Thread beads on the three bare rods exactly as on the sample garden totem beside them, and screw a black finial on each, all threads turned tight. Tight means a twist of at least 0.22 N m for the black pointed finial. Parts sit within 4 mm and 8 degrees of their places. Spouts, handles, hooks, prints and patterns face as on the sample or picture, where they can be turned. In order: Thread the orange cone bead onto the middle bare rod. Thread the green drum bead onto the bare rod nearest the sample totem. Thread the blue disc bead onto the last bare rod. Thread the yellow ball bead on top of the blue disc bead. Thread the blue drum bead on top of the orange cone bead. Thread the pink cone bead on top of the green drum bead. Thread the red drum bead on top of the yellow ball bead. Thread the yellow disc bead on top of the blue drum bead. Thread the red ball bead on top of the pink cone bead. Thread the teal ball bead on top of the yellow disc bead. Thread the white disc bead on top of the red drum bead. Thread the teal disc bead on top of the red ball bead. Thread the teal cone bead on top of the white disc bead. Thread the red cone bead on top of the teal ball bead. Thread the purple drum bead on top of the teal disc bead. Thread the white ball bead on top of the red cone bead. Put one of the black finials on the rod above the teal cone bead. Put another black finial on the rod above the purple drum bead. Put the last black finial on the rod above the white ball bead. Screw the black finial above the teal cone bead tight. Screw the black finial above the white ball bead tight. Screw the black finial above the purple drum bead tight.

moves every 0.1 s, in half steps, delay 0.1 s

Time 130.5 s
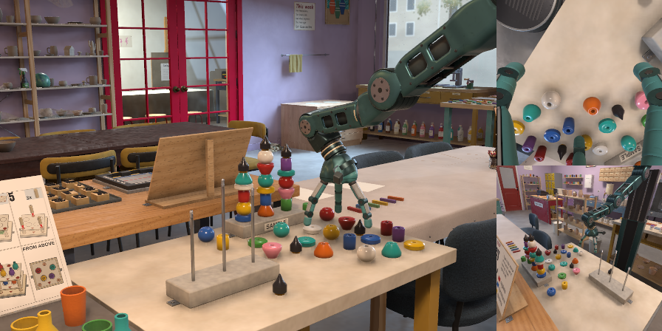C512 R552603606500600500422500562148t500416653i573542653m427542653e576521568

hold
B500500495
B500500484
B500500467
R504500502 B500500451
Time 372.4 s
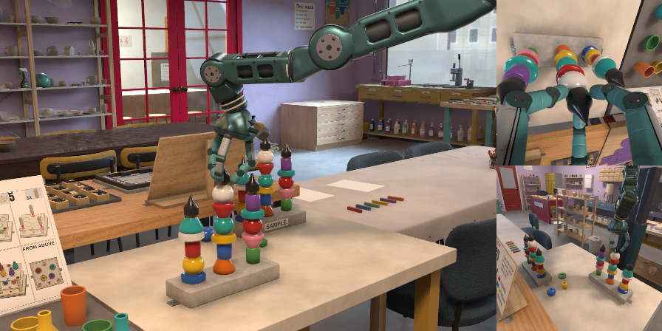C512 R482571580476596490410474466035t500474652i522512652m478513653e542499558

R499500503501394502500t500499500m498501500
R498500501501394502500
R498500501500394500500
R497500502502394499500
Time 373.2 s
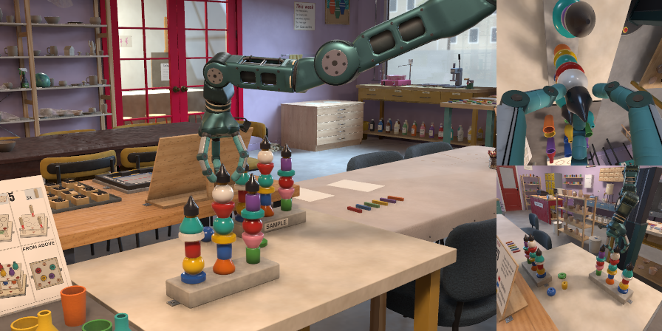C512 R482571580510596476536474410040t500471652i525514652m475514652e545507557

R498500501501438502500
R501500502501476502500
hold
hold
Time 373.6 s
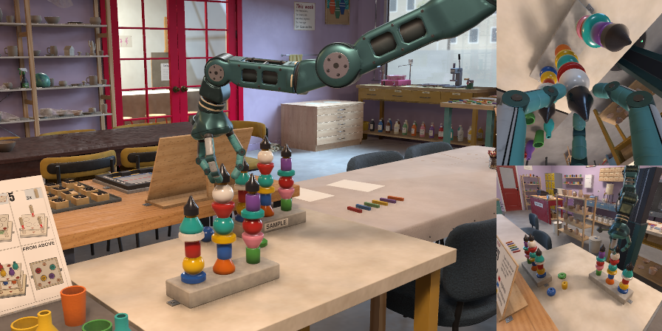C512 R482571580519597483573474437041t500471652i525515653m475514652e546508557

hold
hold
R500500500500508500500t500504500i495497500m504497500
R500500500500516500500t500510500i490494500m509495500
R500500500500520500500t500511501i489494500m510494500
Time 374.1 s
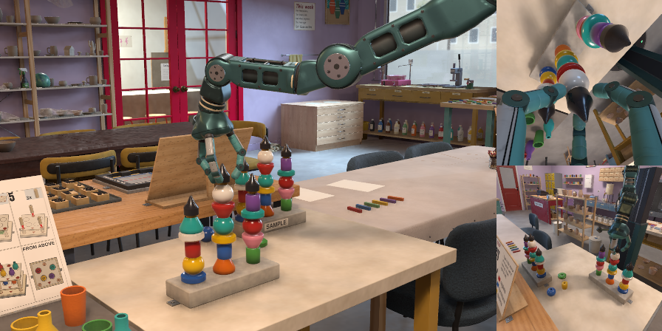C512 R482571580519597483572474436039t500472652i525514653m476514652e546508557

R502500499500526500500t500506501i493496500m507496500
R504502500499556498500t500510495i484491491m515492492
R506504499499588498500t500522486i470483478m529483479
R506504499499604498500t500531479i462478467m538478468
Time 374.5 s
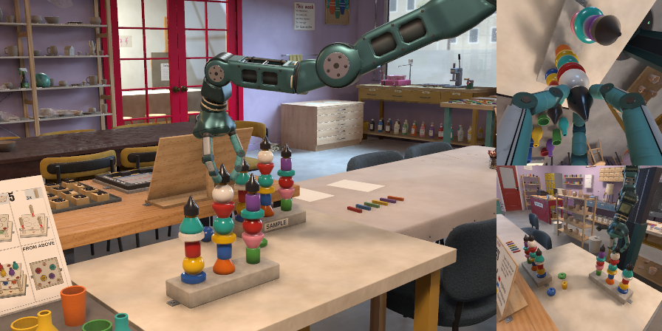C512 R482570580514597478554474420030t500477654i520512654m480511654e545508557

R504500500500608500500t500530481i463479470m537479470
R506498499500608500500i464479471m536479471
R505498497500606500500t500528483
R504498495499606498500
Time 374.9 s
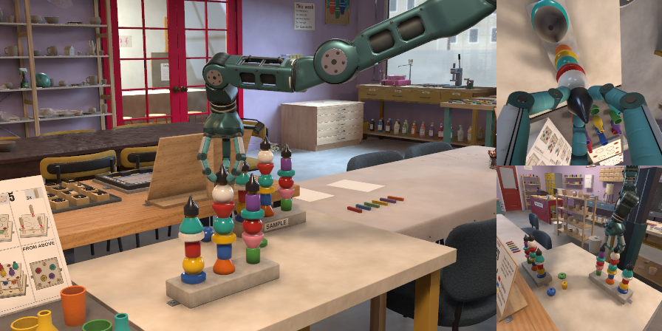C512 R482571580494597475481474405027t500478651i519511652m481511652e545506557

R504498495499608498500
R502498496498606501500
R502498496498606501500
R501498495500608500500
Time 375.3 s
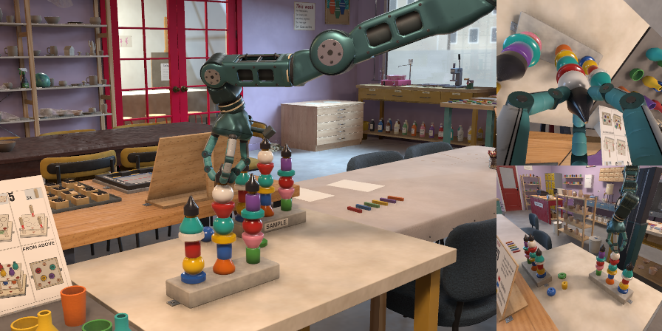C512 R482571580478597486419474447027t500478651i519511652m481511652e543501558

R501498495499600498500
R501498497499562498500
R502498499498524501500
hold
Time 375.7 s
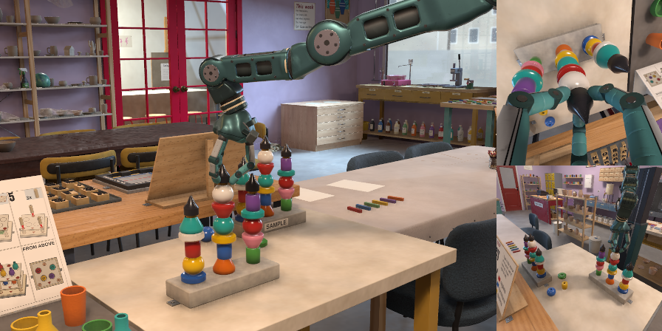C512 R482571580475597502404475508027t500478651i519511652m481511652e541496559

hold
hold
R502498499500490500500t500522489i471483480m529483480
R502498499500482500500t500508497i489494495m511494495
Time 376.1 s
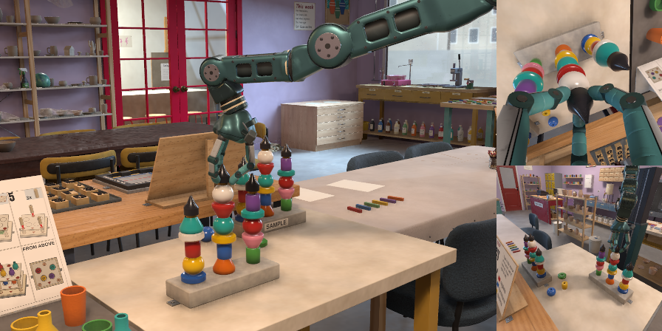C512 R482571580474597502404474510027t500478651i519511652m481511652e542498559

R500498500500478500500t500499500i501500500m500500501
R500498500500472500500t500499500m499500500
R500500500501442502500t500499500i501501500m499501500
R499500503501410502500t500498499i501501499m499501499
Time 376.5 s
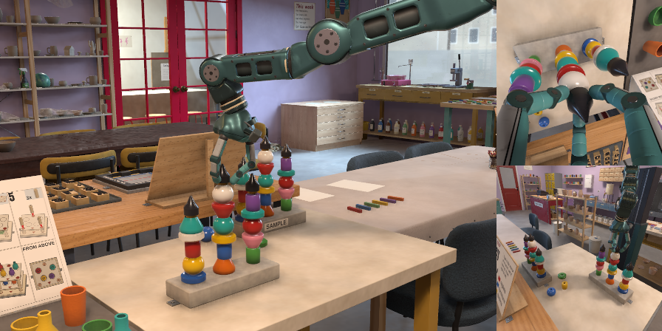C512 R482571580474597498403474496031t500476651i521512653m479512653e541496559

R498500504500396500500t500497500i503502500m498501499
R496500505500394500500t500497500
R498500504501394502500t500498500
R498500501501394502500t500499500i503502500m497502500
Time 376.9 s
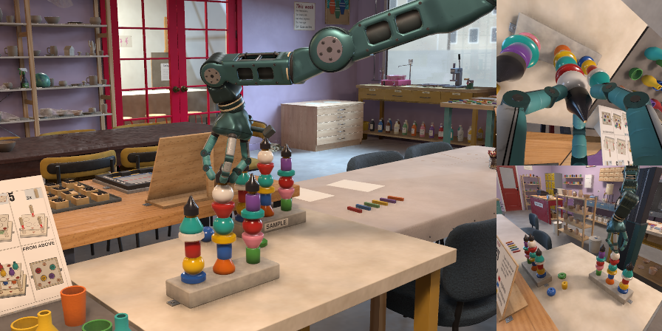C512 R482571580481596481430473434036t500473651i523513652m477513652e543501558

R498500501502394499500t500499501
R497500502502394499500m498501500
R496500500501394502500t500499501
R496500500499394503500
